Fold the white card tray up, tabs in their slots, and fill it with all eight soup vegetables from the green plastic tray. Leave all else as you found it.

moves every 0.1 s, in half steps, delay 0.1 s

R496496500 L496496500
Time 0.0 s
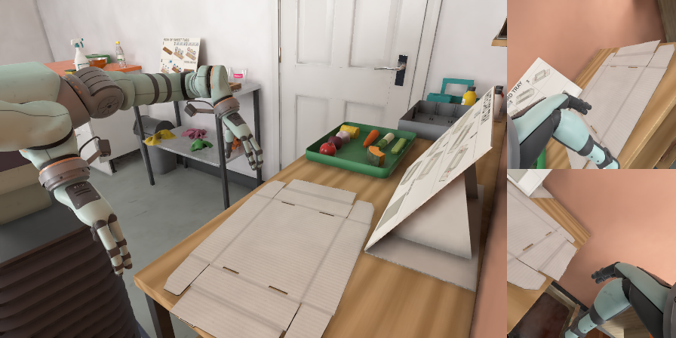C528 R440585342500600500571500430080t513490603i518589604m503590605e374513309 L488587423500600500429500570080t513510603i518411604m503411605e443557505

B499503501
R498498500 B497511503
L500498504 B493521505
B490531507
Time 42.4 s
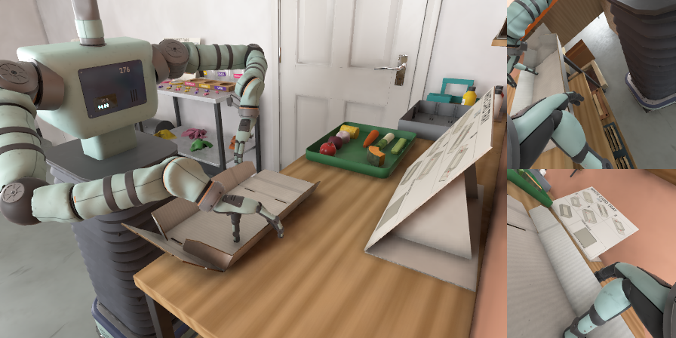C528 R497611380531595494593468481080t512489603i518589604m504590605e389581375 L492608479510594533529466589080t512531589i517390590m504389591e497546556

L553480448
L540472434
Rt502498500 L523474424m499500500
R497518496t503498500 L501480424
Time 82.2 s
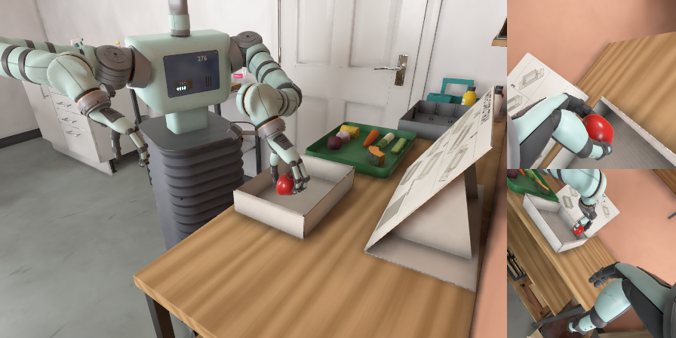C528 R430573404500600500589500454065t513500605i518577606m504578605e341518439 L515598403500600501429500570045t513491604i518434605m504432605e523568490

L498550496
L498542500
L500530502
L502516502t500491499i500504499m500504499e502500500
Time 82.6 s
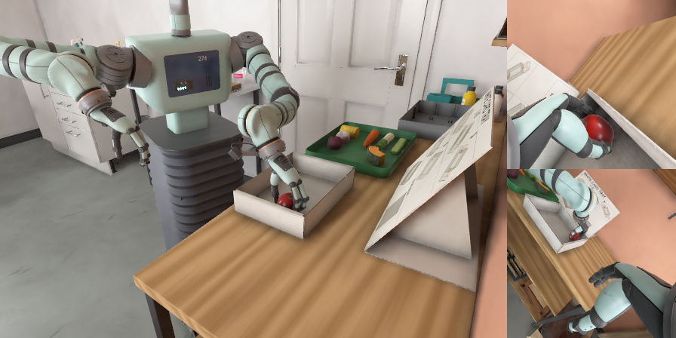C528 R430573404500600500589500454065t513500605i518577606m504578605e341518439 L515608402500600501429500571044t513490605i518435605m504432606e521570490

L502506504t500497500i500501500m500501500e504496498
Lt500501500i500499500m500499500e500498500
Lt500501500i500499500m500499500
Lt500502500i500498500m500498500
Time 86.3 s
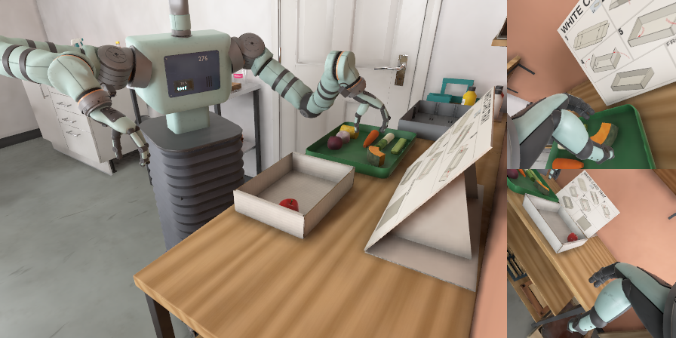C528 R430573404500600500589500454065t513500605i518577606m504578605e341519439 L585586469500600499400500503058t513496605i518426605m503425606e550584531

L543504543502486500500e518492532
L512498516
hold
hold
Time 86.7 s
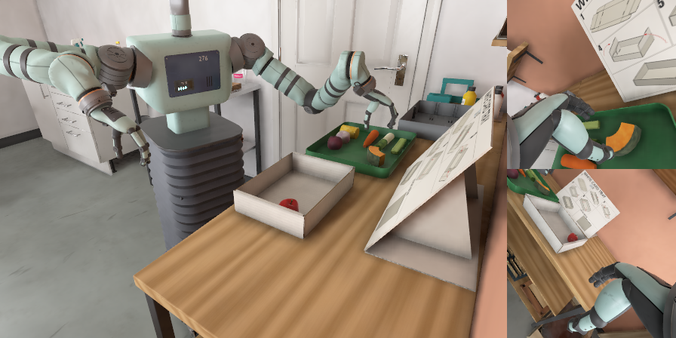C528 R430573404500600500589500454065t513500605i518577606m504578605e341519439 L591587474500600500400500496058t513496605i518426605m503425606e552583535

L498498502
hold
L500522504
L500564502
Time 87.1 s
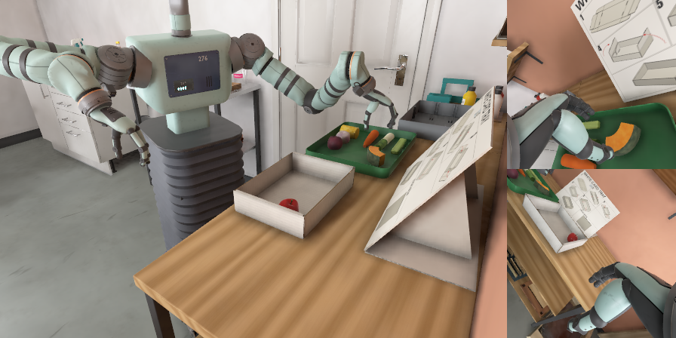C528 R430573404500600500589500454065t513500605i518577606m504578605e341519439 L591589474500600500400500496058t513496605i518426605m503425606e553583536

L498588502
L500588504
L500572502498500500500
L500548502e500502516
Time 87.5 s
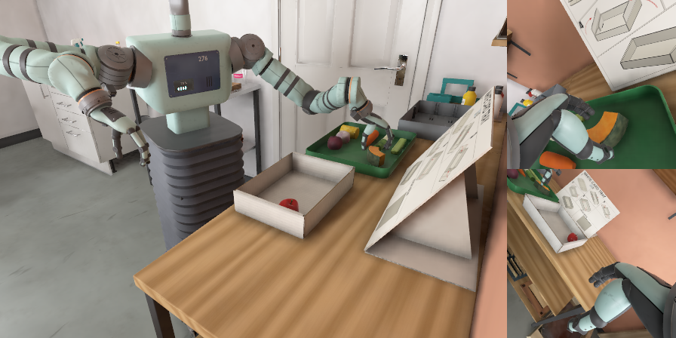C528 R430573404500600500589500454065t513500605i518577606m504578605e341519439 L591608474500600500400500496058t513496605i518426605m503425606e552586543

L498526502
L498510502
hold
L500498502
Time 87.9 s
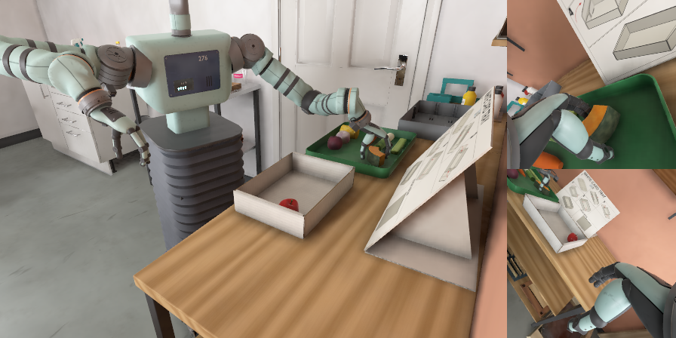C528 R430573404500600500589500454065t513500605i518577606m504578605e341518439 L591612474500600500400500496058t513496605i518426605m503425606e552586545

Lt500497500i500503500m500503499
Lt500495500i500506500m500505499
Lt500495500m500505500
Lt499495500i500505500m500505500
Lt499496500i500505500m500505500
Lt500496500i500505500m500505500
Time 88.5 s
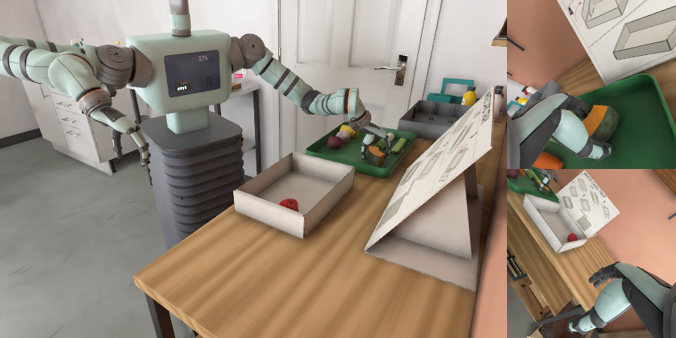C528 R430573404500600500589500454065t513500605i518577606m504578605e341518439 L591612474500600500400500496046t513491605i518432605m503431605e552586545

Lt500496500i500505500m500505500
Lt500496500i500505500m500505500
Lt500501500i499500500m500505500
Lt500497500i500501500m500500499
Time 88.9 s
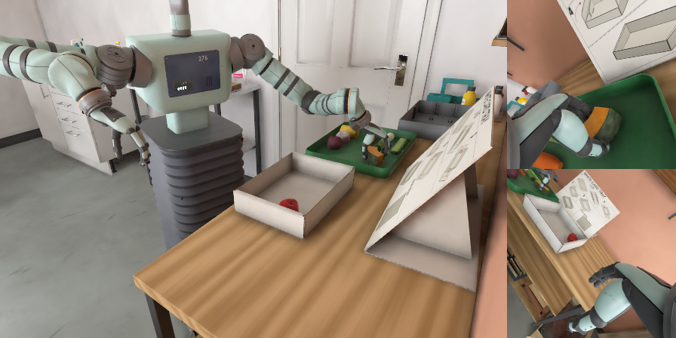C528 R430573404500600500589500454065t513500605i518577606m504578605e341518439 L591612474500600500400500496039t513488605i518437605m503436605e552586545

Lt501492499i500504499m500500499
Lt501487498i500507499m500502499
L500494502
L500482502i500508499m500505500
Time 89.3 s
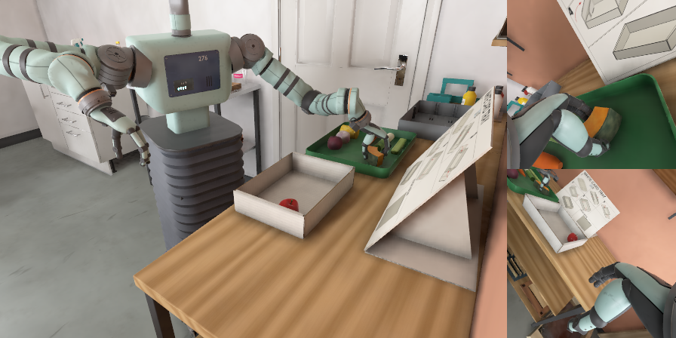C528 R430573404500600500589500454065t513500605i518577606m504578605e341518439 L591612474500600500400500496037t513486604i518437605m503436605e552586545

L498468502
L498446502m500505499
L500430502
L500450502
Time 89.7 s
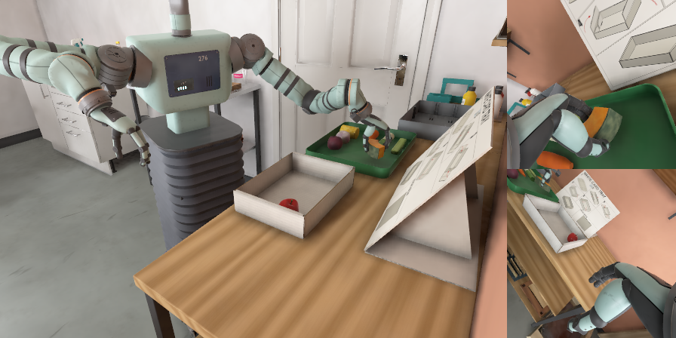C528 R430573404500600500589500454065t513500605i518577606m504578605e341518439 L591601474500600500400500496037t513487604i518437605m503437605e552585542

L498480502
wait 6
L498498502
hold
hold
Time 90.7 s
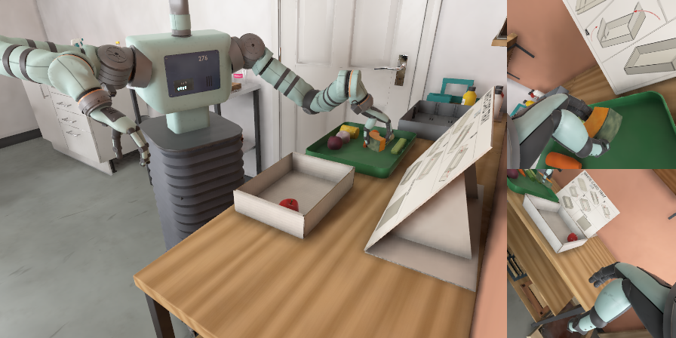C528 R430573404500600500589500454065t513500605i518577606m504578605e341518439 L590599474500600500400500496037t513487604i518437605m503437605e552585541

hold
L466474480500508500500e495500477
L433456458500516500500
L417458450500518500500
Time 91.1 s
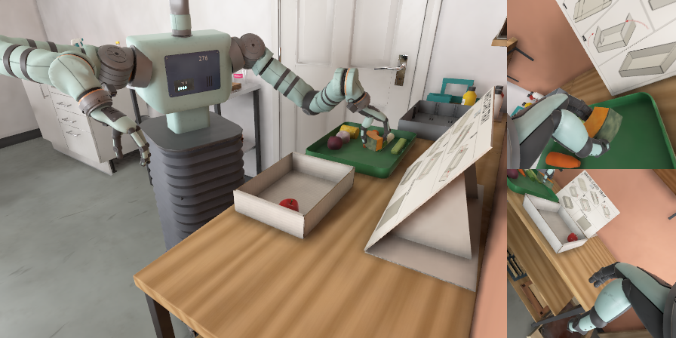C528 R430573404500600500589500454065t513500605i518577606m504578605e341519439 L583595469500600500400500502037t513487604i518437605m503437605e550586536

L412468447500518500500
L410476443500520500500e425532422
L410482445500520500500e401534418
L410486447500518500500e408522429
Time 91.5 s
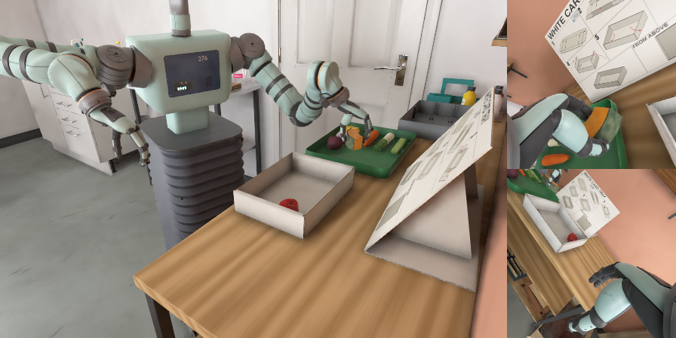C528 R430573404500600500589500454065t513500605i518577606m504578605e341518439 L564590457500600500401500517037t513487604i518437605m503437605e533592519

L412488447500518500500e430506445
L412492445500518500500
L412494445500518500500
L412496447500520500500
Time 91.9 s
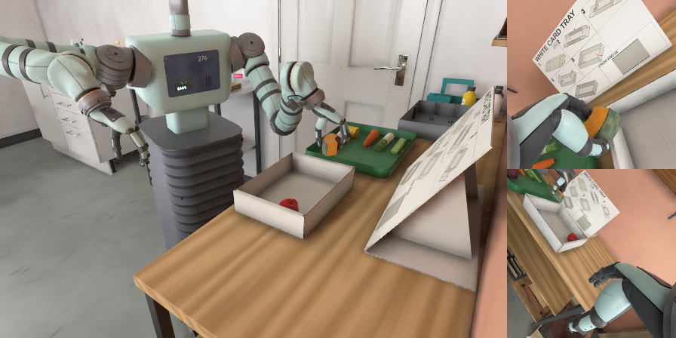C528 R430573404500600500589500454065t513500605i518577606m504578605e341518439 L544589444500600500405500530037t513487604i518437605m503437605e520593508

L412496445498520502500e480484469
L412498445500518502500e485478470
L412500447500518500500
L412502447498520502500
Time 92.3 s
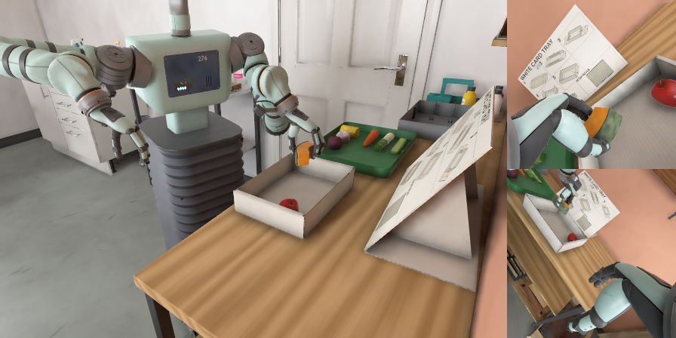C528 R430573404500600500589500454065t513500605i518577606m504578605e341518439 L524589431501600501410500544037t513487604i518437605m503437605e514589501

L412506447498520502500e494468467
L414512447500520502500e498464468
L423520452500518502500e497464471
L455532472498510502500
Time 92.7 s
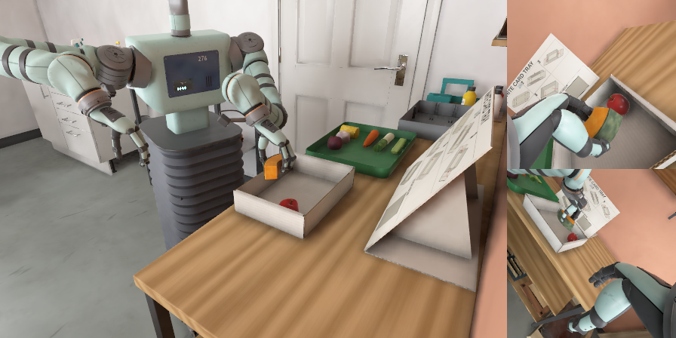C528 R430573404500600500589500454065t513500605i518577606m504578605e341518439 L505593419501600501418500557037t513487604i518437605m503437605e512582494

L487544492498504502500
L498552502
L496552502
L496548502
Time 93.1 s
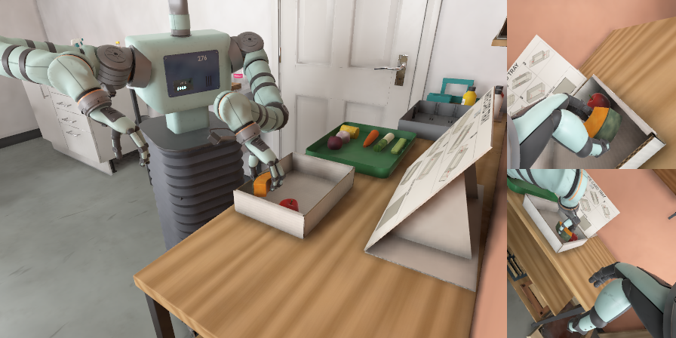C528 R430573404500600500589500454065t513500605i518577606m504578605e341518439 L502604417500600500419500558037t513487604i518437605m503437605e513583496

L498542502
L500530502
L500516504t499491499i499505499m501503499
L502504504t500497500i500502500m500501500
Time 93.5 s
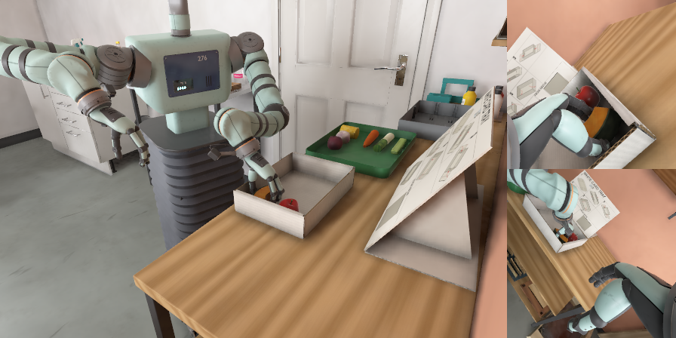C528 R430573404500600500589500454065t513500605i518577606m504578605e341518439 L502612417500600500419500558037t513487604i518437605m504437605e514585497

Lt500501500i500499500m500499500
Lt501501500i500499500
Lt500502500i500498500m500498500
Lt500502500i500498500m500497500
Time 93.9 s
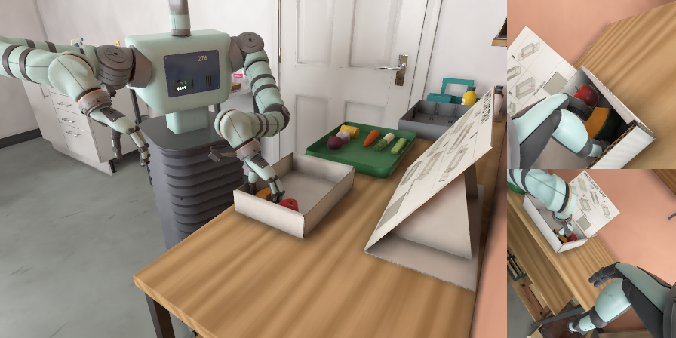C528 R430573404500600500589500454065t513500605i518577606m504578605e341518439 L502612417500600500419500558041t513489604i518436605m504435605e514585497

Lt500505500i500494500m500494500
Lt500503500
Lt500501500m500497500
hold
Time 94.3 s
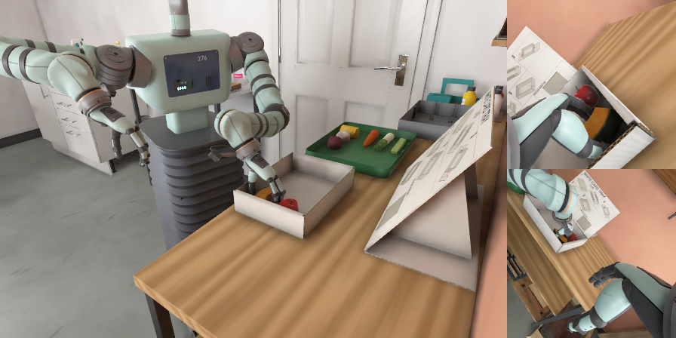C528 R430573404500600500589500454065t513500605i518577606m504578605e341518439 L502612417500600500419500558049t513492604i518430605m503430605e514585497

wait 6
L502476504e505492493
L502452504e501486488
L502426502
L500416502e486478480
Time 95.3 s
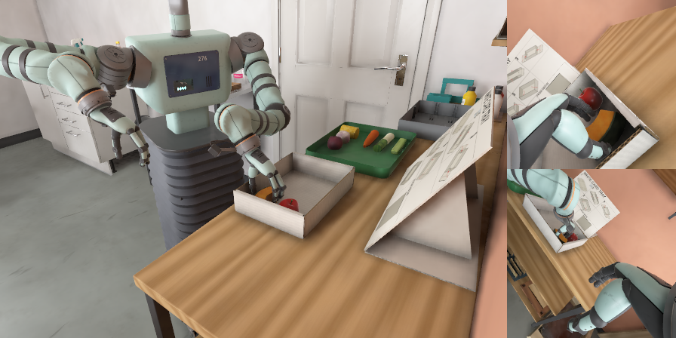C528 R430573404500600500589500454065t513500605i518577606m504578605e341518439 L502605417500600500419500558049t513492604i518430605m503430605e514582495

L500444504e514468482
L500480504e546454483
Le558442485
Le556432485
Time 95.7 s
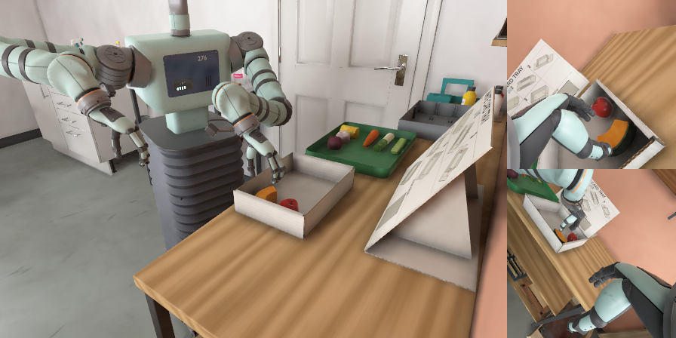C528 R430573404500600500589500454065t513500605i518577606m504578605e341519439 L502596417500600500419500558049t513492604i518430605m503430605e521574492

Le550422484
L503494506t500502500i500498500m500498500e546420487
L522474531t500507500i500492500m500492500e555442509
L545456562500502502500t500507500e570468535
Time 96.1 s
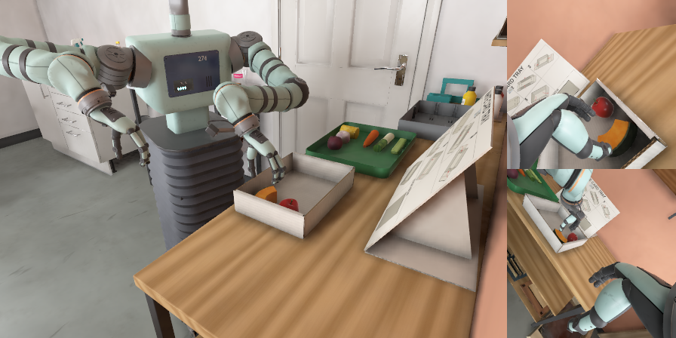C528 R430573404500600500589500454065t513500605i518577606m504578605e341519439 L503595418501600500419501558051t513493605i518429606m503428605e533558491

L559458580500504502500
L566468587502504500500
L566476588502504500500
L566480587502504500500
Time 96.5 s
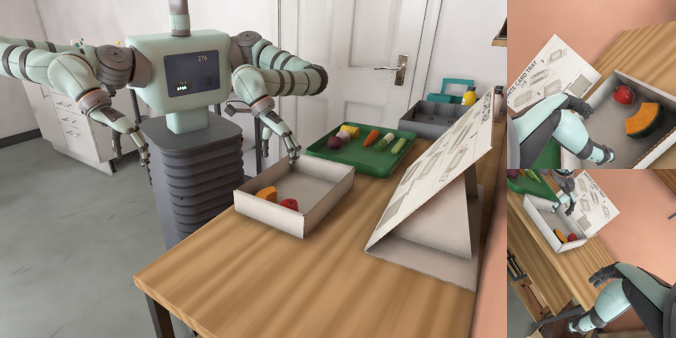C528 R430573404500600500589500454065t513500605i518577606m504578605e341518439 L516588435500600499420501560064t513499605i518422605m503422605e550555505

L566484587e560498586
L566486588502502500500e553502593
L566488588500504500500e548500602
L568490589500504500500e541498610
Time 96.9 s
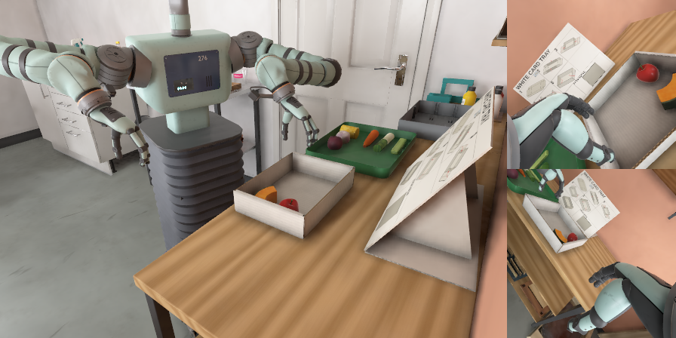C528 R430573404500600500589500454065t513500605i518577606m504578605e341518439 L530585454500600499422500562064t513499604i518422605m503422605e563554526

L568492589502504498500e533496615
L568494589502504498500e522502619
L568496589e511498626
L566498588500502500500e502482631
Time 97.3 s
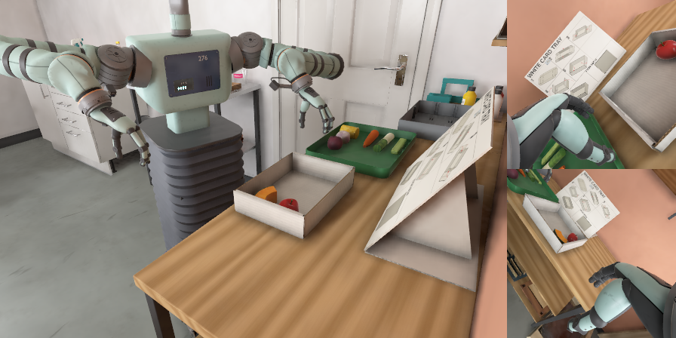C528 R430573404500600500589500454065t513500605i518577606m504578605e341519439 L544584473500600500424500565064t513499604i518422605m503422605e568553553

L566498588500504500500e492460636
L566500588e480444633
L561502580502502498500e472432614
Re500502498 L554506571e465424592
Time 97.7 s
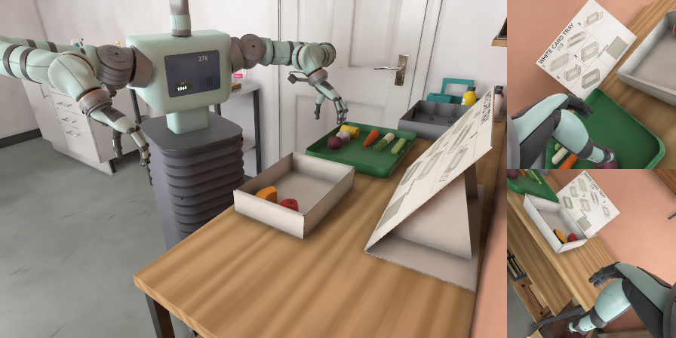C528 R430573404500600500589500454065t513500605i518577606m504578605e341519439 L559584492500600499425500566064t513499604i518422605m503422605e564541582

L540506555500502500500
L519502528500502500500
hold
hold
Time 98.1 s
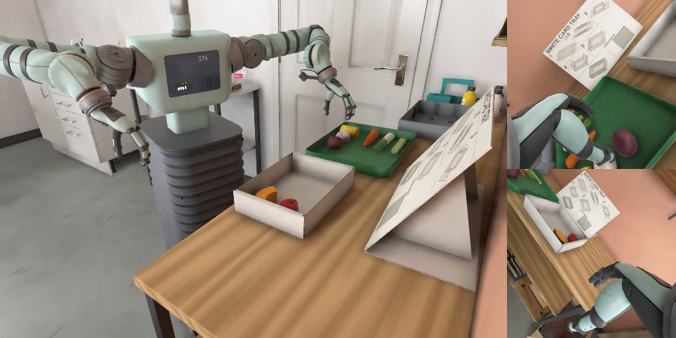C528 R430573404500600500589500454065t513500605i518577606m504578605e341519439 L566585501500600500426500568064t513499604i518422605m503422605e560532591

hold
L498498504
hold
Le502536502
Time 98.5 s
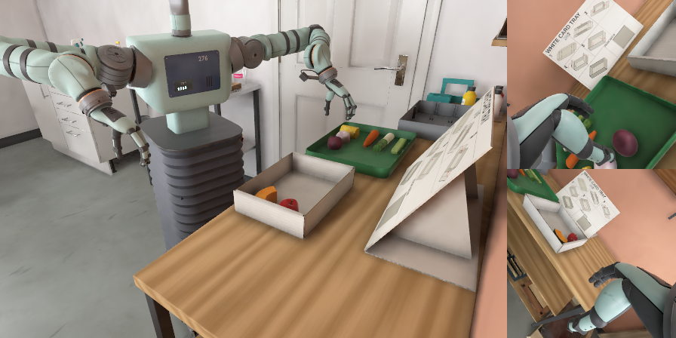C528 R430573404500600500589500454065t513500605i518577606m504578605e341519439 L566585501500600500426500567064t513499604i518422605m503422605e560532591

Le501582506
Le498606500
Le492614487
Le486612480
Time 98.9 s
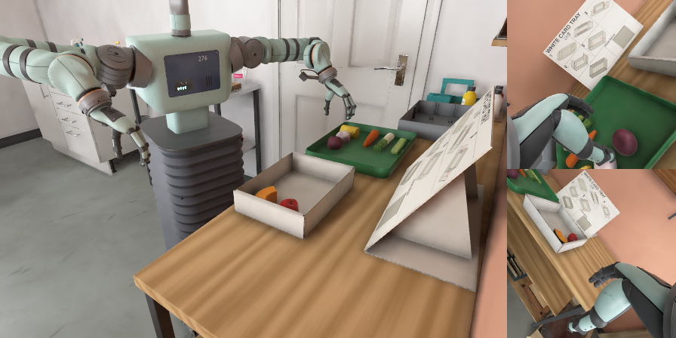C528 R430573404500600500589500454065t513500605i518577606m504578605e341519439 L566586501500600500426500567064t513499604i518422605m503422605e559553591

Le481606472
Le476602465
Le471596456
Le470584452
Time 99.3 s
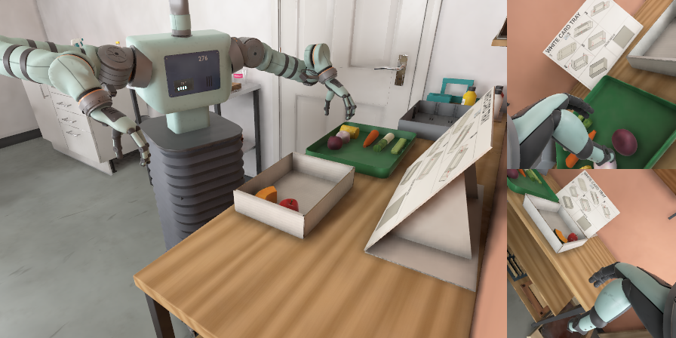C528 R430573404500600500589500454065t513500605i518577606m504578605e341519439 L566585501499600500426500567064t513499604i518422605m503422605e553576583

Le480552467
hold
hold
L498542502500510498500t500502500i500498500m500498500
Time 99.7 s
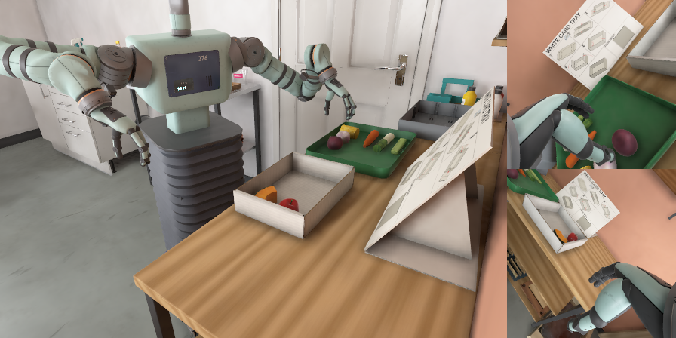C528 R430573404500600500589500454065t513500605i518577606m504578605e341519439 L566585501500600500426500567064t513499604i518422605m503422605e551582579

L498586502500518500500
L498594502500512500500t500502500e420574509
L498582502e433554508
L498558502e455532507
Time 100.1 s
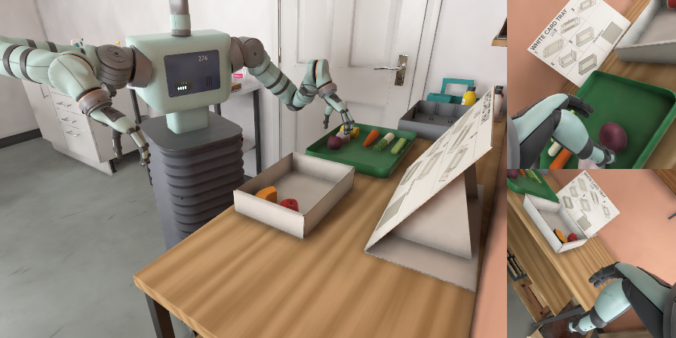C528 R430573404500600500589500454065t513500605i518577606m504578605e341519439 L566603501500600500432500573068t513501604i518420606m503420605e535597581

L500536502
L500518502
L500506502
L500500502
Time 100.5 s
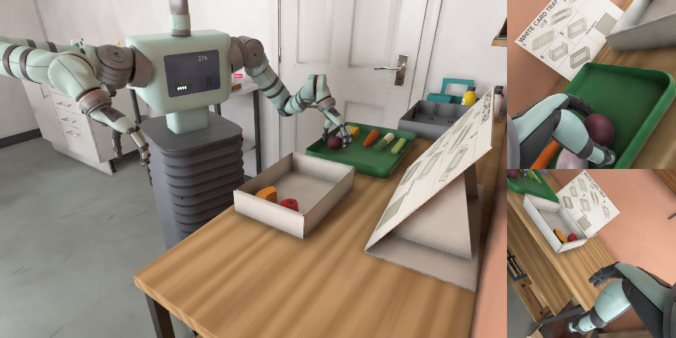C528 R430573404500600500589500454065t513500605i518577606m504578605e341519439 L566610501500600500432500573069t513502604i518420606m503420605e532599582

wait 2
Lt500497500i500502500m500503500
Lt500495500i500504500m500505500
Lt500495500i500504500m500505500
Lt500495500i500504500m500505500
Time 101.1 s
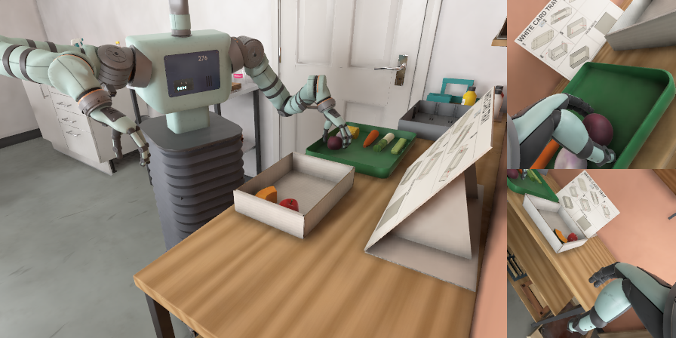C528 R430573404500600500589500454065t513500605i518577606m504578605e341519439 L566610501500600500432500573062t513498604i518423606m503423605e531599582

Lt500495500i500504500m500505500
Lt500495500i500504500m500505500
Lt500495500i500504500m500505500
Lt500496500i500505500m500505500
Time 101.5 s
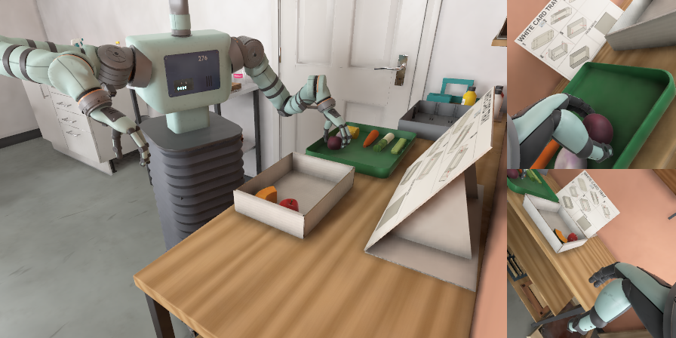C528 R430573404500600500589500454065t513500605i518577606m504578605e341519439 L566610501500600500432500573051t513493604i518428605m504429605e531599582

Lt500496500i500505500m500505500
Lt500501500i500505500m500500499
Li500505500m500499500
Lt500499500i500501500m500501500
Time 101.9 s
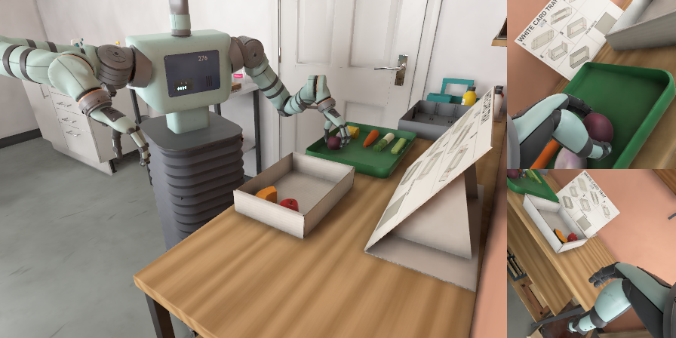C528 R430573404500600500589500454065t513500605i518577606m504578605e341519439 L566610501500600500432500573047t513492605i518433606m503431605e531599582

Lt500493500i500502500m500503500
Lt500488499i500504499m500504499
L500496502t500487499i499506499m500504499
L500484502
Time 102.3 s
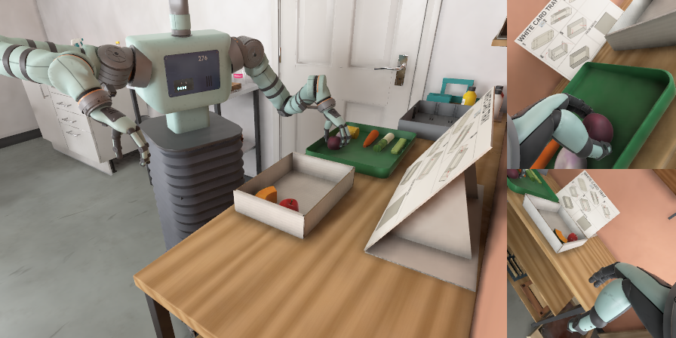C528 R430573404500600500589500454065t513500605i518577606m504578605e341519439 L566610501500600500432500573045t513490604i518434605m503432605e532599582

L498468502i499507499m500506499
L498444502
L500430502
L500452502
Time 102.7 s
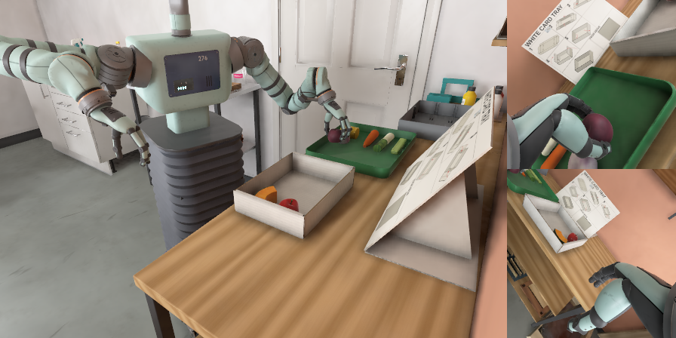C528 R430573404500600500589500454065t513500605i518577606m504578605e341519439 L566600501500600500432500573044t513490605i517434605m503432605e538595581

L498480500
L500494502
hold
L496494498
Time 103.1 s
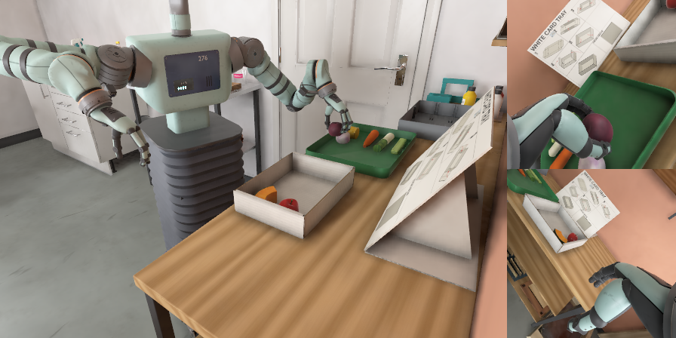C528 R430573404500600500589500454065t513500605i518577606m504578605e341519439 L566598501500600500432500573044t513490605i517434605m503432605e540593580

L481472472e526490465
L466452444500498500500e550476434
L459454425e554468416
L453466418500498500500e545472409
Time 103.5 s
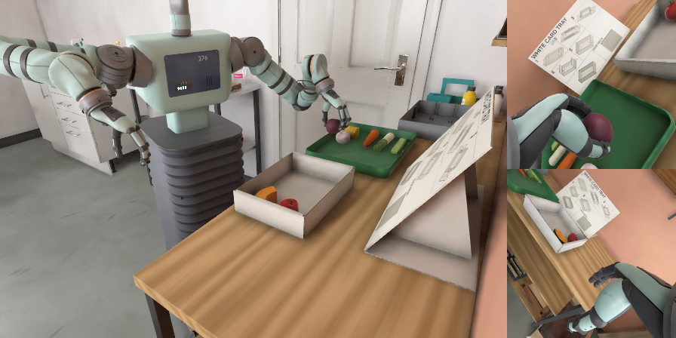C528 R430573404500600500589500454065t513500605i518577606m504578605e341519439 L560591490500600500431500573044t513490605i517434605m503432605e549589568

L452476416e530478403
L450484415498498502500e516484401
L450488413498496502500e504488400
L450494413e490492400
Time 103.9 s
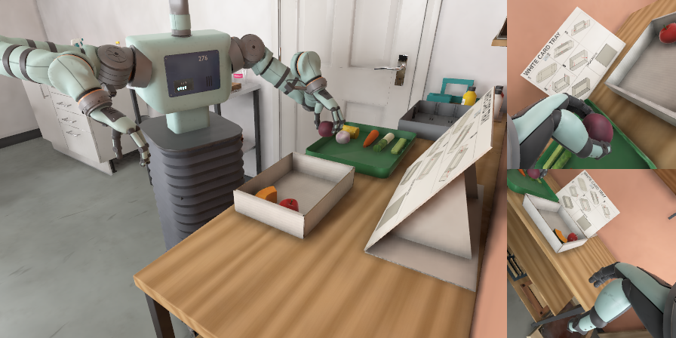C528 R430573404500600500589500454065t513500605i518577606m504578605e341519439 L549588471500600501430500571044t513490605i517434605m503432605e553584546

L448498413498498500500e479496403
L448502413498498500500e469500408
L450514415498498502500
L455526424498498502500
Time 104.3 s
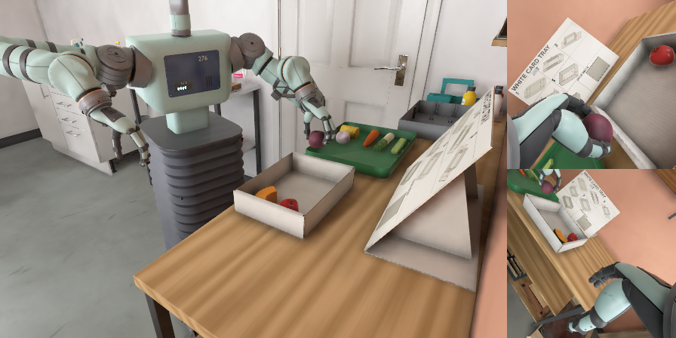C528 R430573404500600500589500454065t513500605i518577606m504578605e341518439 L539589451500600501428500570044t513490605i517434605m503432605e548584526

L471536456
L489546489
L503554508
L507554513
